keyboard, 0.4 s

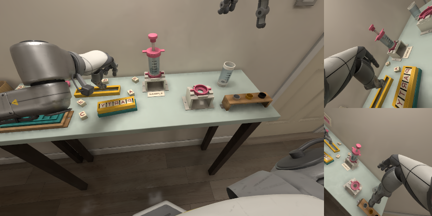R 193 106 405, 0 100 0, -35 0 94, 104, tips 9 -10 133, 25 112 135, 7 113 135, -11 113 131. L -190 310 416, -6 92 38, -47 31 -83, 27, tips 13 -19 134, 16 -79 135, 7 -47 80, -11 -43 71. Base. Camera 443, 0 75 67, 100 0 0

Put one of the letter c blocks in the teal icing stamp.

L> a12 f24 s17 e15 j6 x1 index 0 -3 0 middle 0 0 1 ring 0 -1 0
